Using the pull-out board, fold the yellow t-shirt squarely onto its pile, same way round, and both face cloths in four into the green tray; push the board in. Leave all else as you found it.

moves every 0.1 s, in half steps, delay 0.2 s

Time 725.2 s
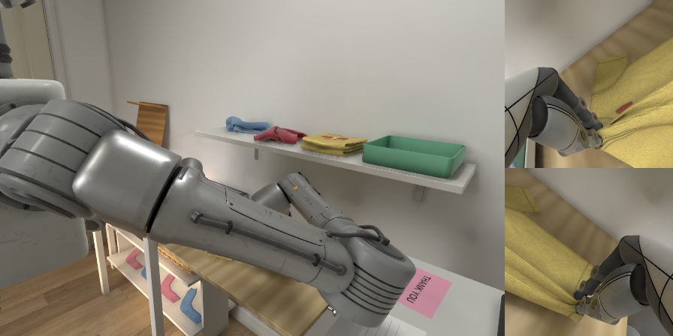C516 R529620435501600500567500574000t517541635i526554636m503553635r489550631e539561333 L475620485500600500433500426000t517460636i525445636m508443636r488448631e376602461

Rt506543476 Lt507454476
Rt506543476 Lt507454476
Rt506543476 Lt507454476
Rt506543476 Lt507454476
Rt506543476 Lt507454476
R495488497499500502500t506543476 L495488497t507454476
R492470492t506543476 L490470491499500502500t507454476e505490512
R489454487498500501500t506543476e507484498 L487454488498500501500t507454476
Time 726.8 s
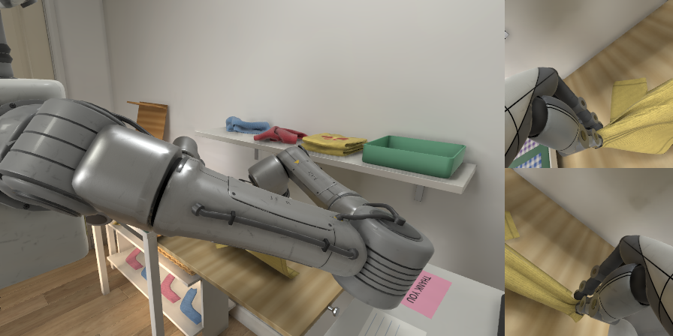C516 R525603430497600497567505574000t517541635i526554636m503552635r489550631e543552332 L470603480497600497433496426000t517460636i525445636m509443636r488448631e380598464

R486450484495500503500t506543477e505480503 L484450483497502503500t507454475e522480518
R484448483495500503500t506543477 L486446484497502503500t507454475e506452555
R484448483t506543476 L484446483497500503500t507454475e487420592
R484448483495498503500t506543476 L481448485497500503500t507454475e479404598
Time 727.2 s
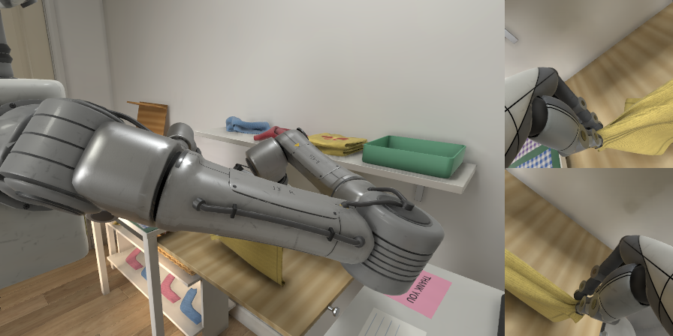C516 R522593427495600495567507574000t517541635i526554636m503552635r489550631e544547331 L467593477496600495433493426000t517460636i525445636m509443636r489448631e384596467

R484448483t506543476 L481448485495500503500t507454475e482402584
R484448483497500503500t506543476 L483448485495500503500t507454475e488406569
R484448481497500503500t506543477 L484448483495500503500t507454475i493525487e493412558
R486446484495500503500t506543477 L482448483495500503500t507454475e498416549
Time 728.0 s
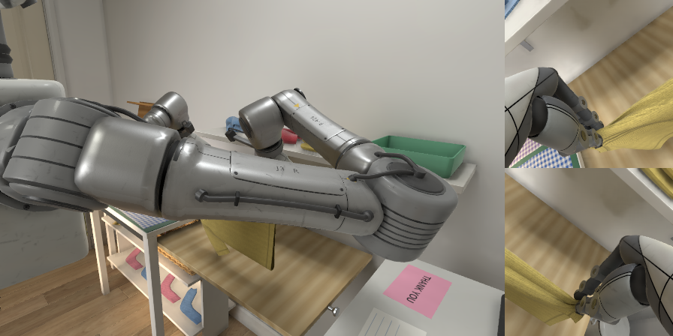C516 R516572420491599490567513573000t517542635i526554636m503552635r489550631e547535333 L461572470492599491433488426000t517460636i526445636m509442636r488448631e380561495

Rt506543477 Lt507454475
Rt506543476 Lt507454475
Rt506544476m498486492 Lt507454475
Rt506544476 Lt507454475
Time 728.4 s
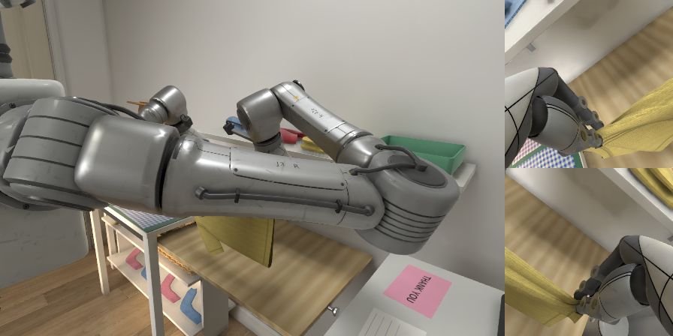C516 R515569420491599490567514573000t517541635i526554636m507554636r489551631e547534333 L460569469491599490433487427000t517460636i527444636m504443636r488448631e380557497

R499500498t506544476 L499496498t507454475
R499500498t506543476 Lt507454475
Rt506543476 L499498498t507454475
Rt506543476 Lt507454475
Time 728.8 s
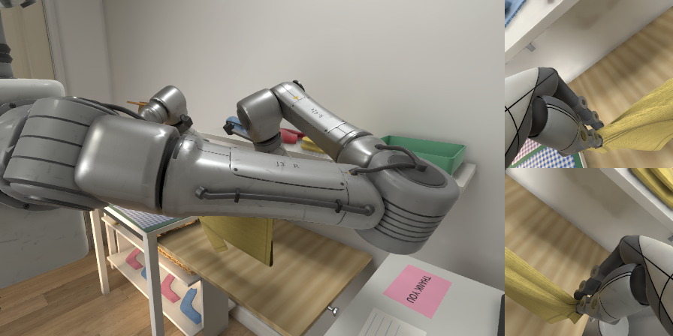C516 R515569420491599490566514573000t517542635i526554636m505553636r489551631e547534333 L460569469491599490433486427000t517460636i527444636m504443636r488448631e380557497

Rt506543476 Lt507454475
Rt506543477 Lt507454475
Rt506543477 Lt507454475
Rt506543476 Lt507454475
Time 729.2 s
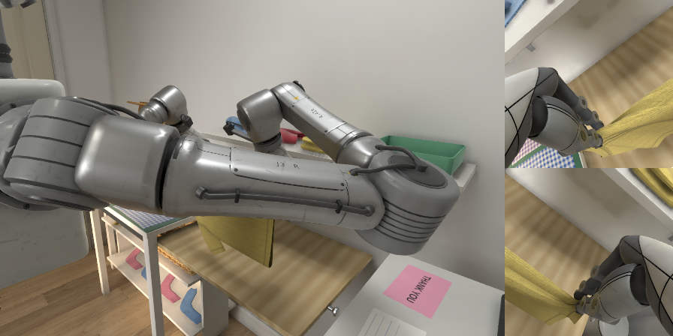C516 R515569419491599490566514573000t517542635i526554636m505553636r489551631e547534333 L460569469491599490433486427000t517460636i527444636m504443636r488448631e380557496

Rt506543476 Lt507454475
Rt506543476 Lt507454475
Rt506543477 Lt507454475
Rt506543477 Lt507454475
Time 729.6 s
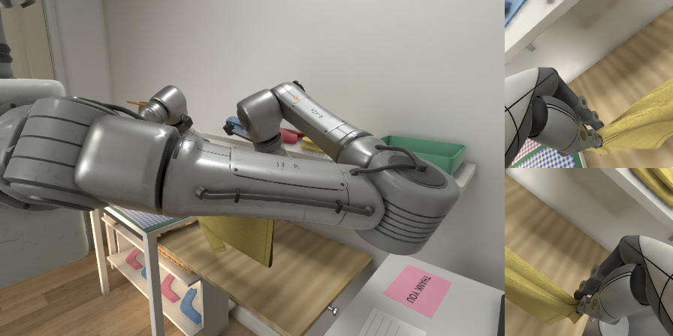C516 R515569419491599490566514573000t517542635i526554636m505553636r489551631e547534333 L460569469491599490433486427000t517460636i527444636m504443636r488448631e380557496

R503510503t506543476 L501510502t507454475e493492504
R509524506t506543476 L506524508t507454475e483482510
R512534511t506543476 L512534511t507454475e481476511
R513534514t506543477 L515536514t507454475e483476510
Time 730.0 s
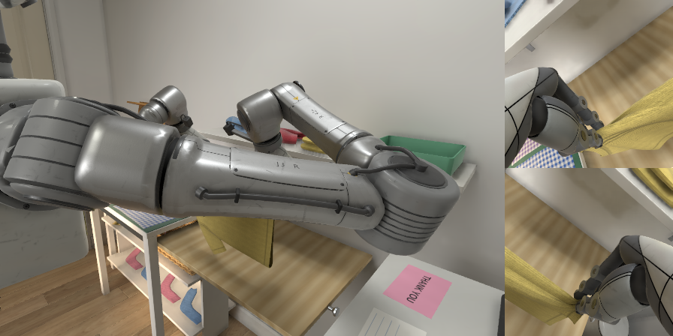C516 R515570420491599490567514573000t517542635i526554636m505553636r489551631e547535333 L460570469491599490433486427000t517460636i527444636m504443636r488448631e380556497

R518536517t506543477 L516536519t507454475e485474511
R521536522t506543476 L519536522t507454475e489476510
R523536524t506543476 L523536524t507454475e495488505
R525536525t506543476 L526536527t507454475
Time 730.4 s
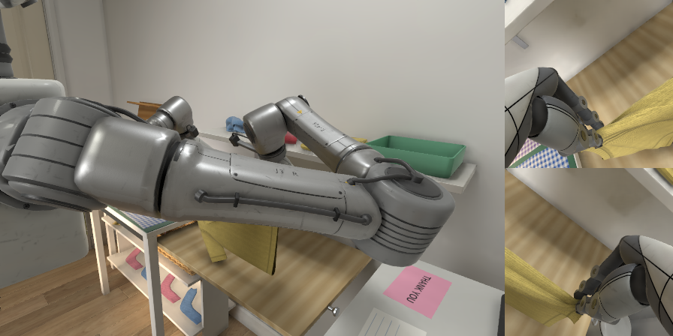C516 R519578423491599489566514573000t517542635i526554636m505553636r489551631e546539333 L464577472490599490433486427000t517460636i527444636m504443636r488448631e376551499

R526538525t506543477 L526538527t507454475
R526538527t506543477 L526538527t507454475
R528536528t506543476 L526538527t507454475
R528536528t506543476 L526538527t507454475
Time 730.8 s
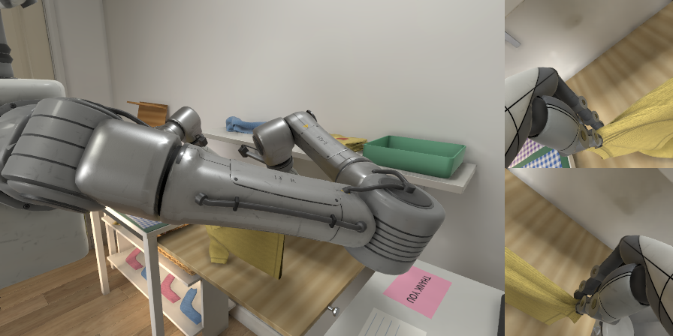C516 R524586428491599489566514573000t517542635i526554636m505553636r489551631e545543334 L469585478490599490433486427000t517460636i527444636m504443636r488448631e376551499

R526536527t506543476 L526538527t507454475
R526536527t506543477 L525538529t507454475
R526536527t506543477 L525538529t507454475e516526488
R526538527t506543476 L526538527t507454475e516528486
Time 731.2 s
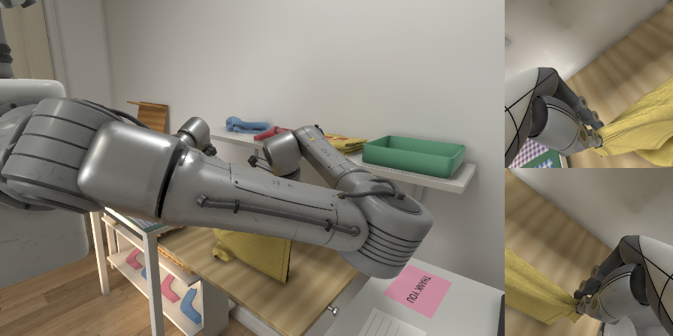C516 R530594434491599489566514573000t517542635i526554636m505553636r489551631e544546337 L475593484490599490433486427000t517460636i527444636m504443636r488448631e378554498

R526538527t506543476 L526538527t507454475
R526536525t506543476 L526538527t507454475
R526536525t506543477 L526538527t507454475
R528536528t506543477 L528538528t507454475
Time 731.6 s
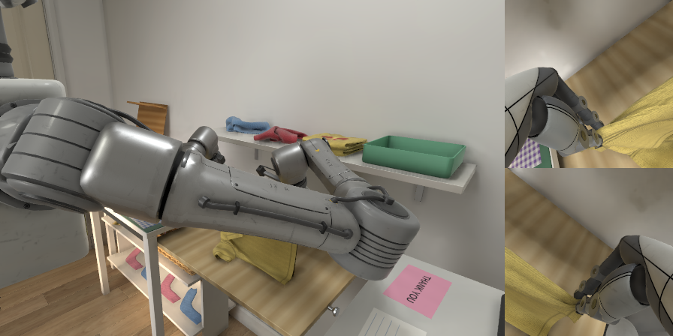C516 R536602440491599489566514573000t517542635i526554636m505553636r489551631e542550341 L481601490490599490434486427000t517460636i527444636m504443636r488448631e381559496

R528536528t506543476e487524528 L526538527t507454475
R528536528t506543476 L526536527t507454475
R526536527t506543476 L526536527t507454475
R526534527t506543477 L528536528t507454475
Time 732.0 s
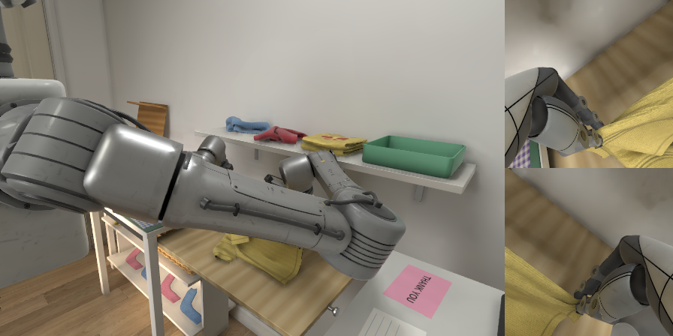C516 R542610446491599489566514573000t517542635i526554636m505553636r489551631e540553346 L486610496490599490434486427000t517460636i527444636m504443636r488448631e385562494

R526534527t506543477 L528538528t507454475
R525536529t506543476 L525538529t507454475
R528536528t506543476 L526538527t507454475
R526536527t506543476 L526538527t507454475
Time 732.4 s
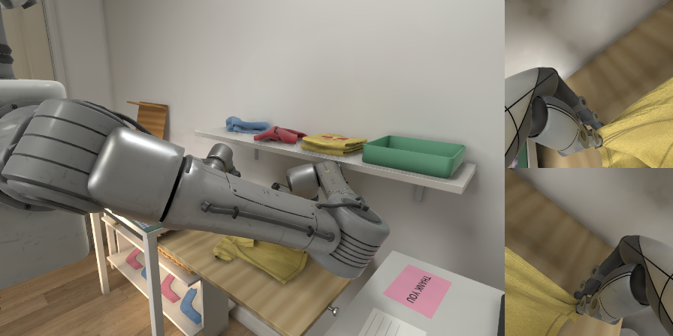C516 R547618452490599489566514573000t517542635i526554636m505553636r489551631e538556351 L492617502490599489433486427000t517460636i527444636m504443636r488448631e390564491

R526534527t506543477 L526536527t507454475
R526532527t506543477 L526534527t507454475e537500485
R525528525t506543476 L525530525t507454475
R523524524t506543476 L523526523t507454475
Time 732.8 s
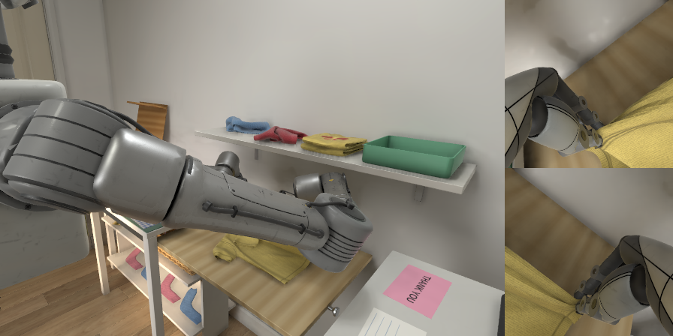C516 R553626458490599489566514573000t517542635i526554636m505553636r489551631e534559358 L498626508490599489433486427000t517460636i527444636m504443636r488448631e396566488

R521520522t506543476 L521522522t507454475
R521518522t506543477 L521520522t507454475
R521518522t506543477 L519520522t507454475
R519518522t506543476 L519518522t507454475
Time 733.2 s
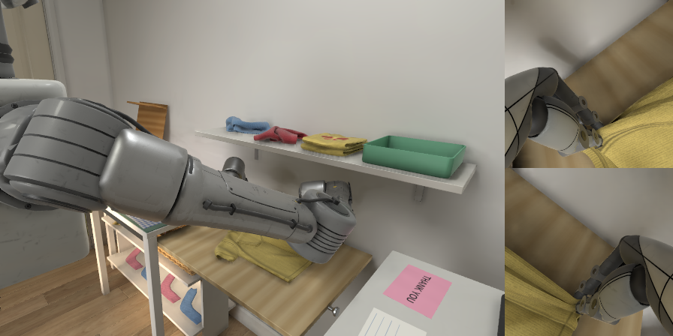C516 R559632464490599489566514573000t517542635i526554636m505553636r489551631e530560366 L503632513490599489433486427000t517460636i527444636m504443636r488448631e403566485

R513510514t506543476 L513512514t507454475
Rt506543476 Lt507454475
R499498498t506543477 Lt507454475
Rt506543477 Lt507454475
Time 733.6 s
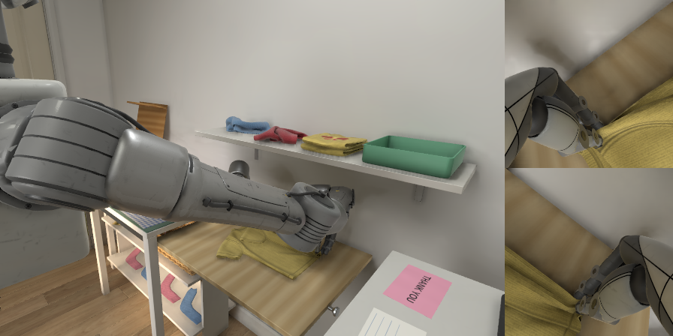C516 R563636468490599489566514573000t517542635i526554636m505553636r489551631e526559373 L508636518491599489433486427000t517460636i527444636m504443636r488448631e409566482

Rt506543476 Lt507454475
Rt506543477 L498498499t506454476i492525488
R500498500t504532485i495485493m501495496r499506501 L499498502t504465484i494516493m502508495r500495501
R503496503502500499500t500506495i499506500m502512500r499517501 L503498503502500499500t500492495i498497498m502493498r500488500
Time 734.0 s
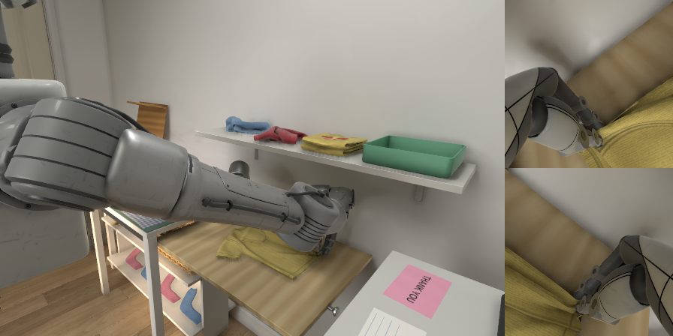C516 R563636468491599490566514573000t517542635i526554636m505553636r489551631e526559373 L508636518491599490433486427000t517460636i527444636m504443636r488448631e409566482

R503496505505500497500t497485499i500522501m502519500r500522501 L505496505503500497500t497515499i501483500m502484500r500478501
R503496505505500495500t497479500i499520500m501522500r500519499 L503496505505500495500t497520499i504481499m501480500r500479500
R503496503t496479501i499516498m500515499r500511499 L503496505t497520500i502482499m501485500r500487499
R503494503503500497500t499492501i499506499m500507500r500505499 L503498505503500497500t499507500i501493499m500494500r500494499
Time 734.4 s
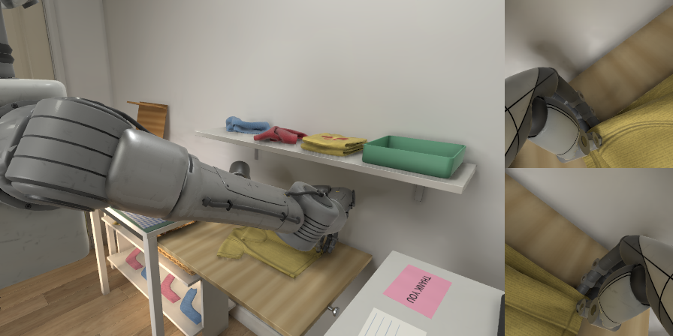C516 R564636469492599492567512574016t516536633i526569637m507568636r488571633e526559374 L509636519492599491433488426017t516465634i524433636m506432635r488431632e410566482

R503494505505500497500t500498500i500502499m500501500 L505496505503500497500i500499500
R503496505505500495500t500501500 L503496505505500495500r500499500
R503498505i500499500 L505496503t500499500
R503496505503500497500 L503498505503500497500
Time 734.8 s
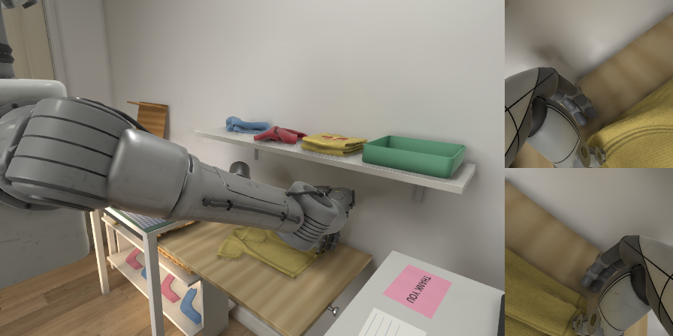C516 R565636471494600494567508574039t514523634i525578635m507578635r488578631e526559374 L510636520494600494433492426039t514477634i525422635m506422635r488422631e410566481

R503492505505500497500 L503494505503500497500
R503488503505500495500 L501490504505500497500
R502482501 L501482502505500497500
R501474498503500497500 L499474502503500497500
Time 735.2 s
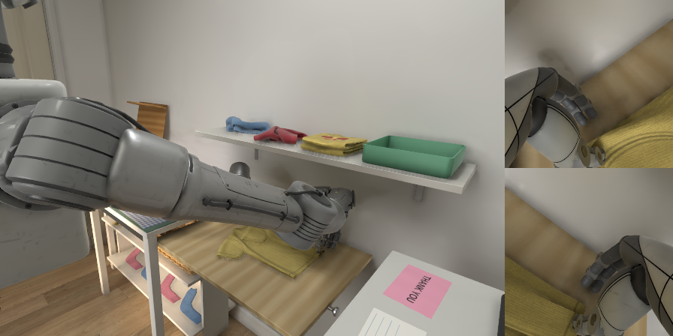C516 R567635472497600497567505574038t514524634i525578635m507578635r489578631e525559375 L511635522497600496433495426039t514477634i525422635m506422635r488422631e410567481

R500468500 L499468502503500497500
R501464498502500499500e505496497 L498466501
R495464495502500499500 L495466495502500499500
R489468485 L488468491
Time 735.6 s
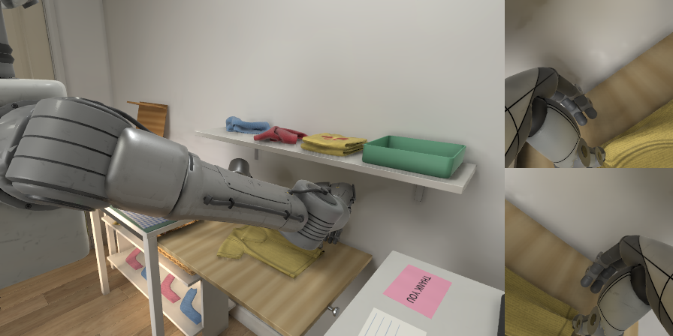C516 R567631473499600499567502574038t514524634i525577635m507578635r489578631e527558373 L512630523499600499433499426038t514477634i525422635m506422635r488422631e409566482

R478472474501500498500 L476472479501500498500e473494516
R467476460 L465476468e462500519
R455480449 L455482457e452506517
R450484444 L450486452
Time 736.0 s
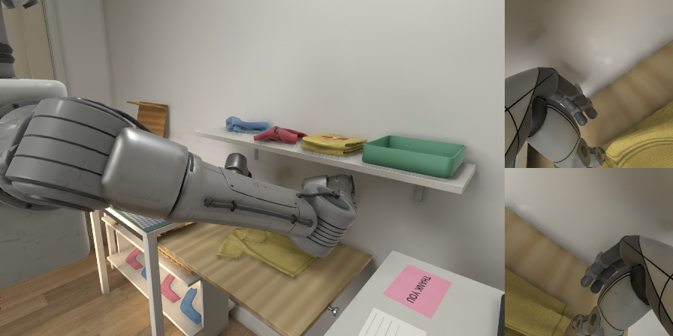C516 R565625469500600500567500574038t514524634i525577635m507578635r489578631e531557367 L509624520500600500433500426038t514477634i525422636m506422635r488421631e404564486

R447486441 L449484450
R447486441 L447486449
R447486441499500502500e512508445 L447488449
R449486443e509508451 L448488452
